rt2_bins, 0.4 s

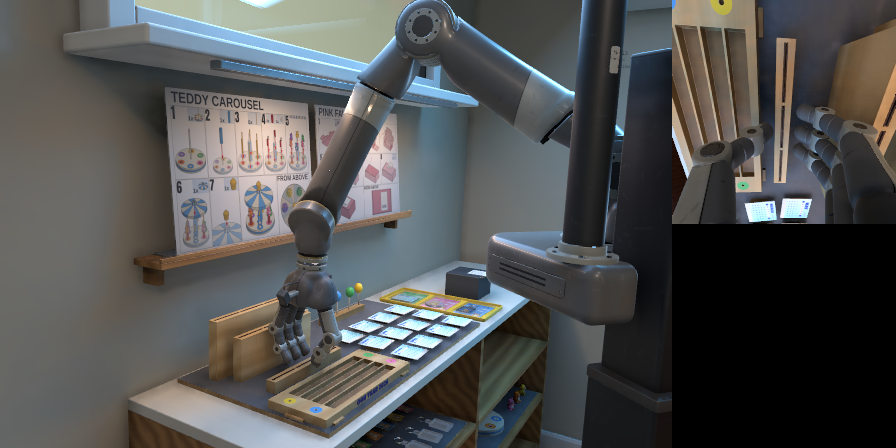R 391 415 54, 4 3 -100, 78 63 5, 28, tips 0 -27 175, 30 25 178, 0 25 178, -30 25 178. Base. Camera -671 697 478, 94 -30 -14, -30 -95 3

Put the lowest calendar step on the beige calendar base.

0 128 128 122 128 128 128 208 128 128 128 128 128 128 128 128 128 128 128 128 128 128 128
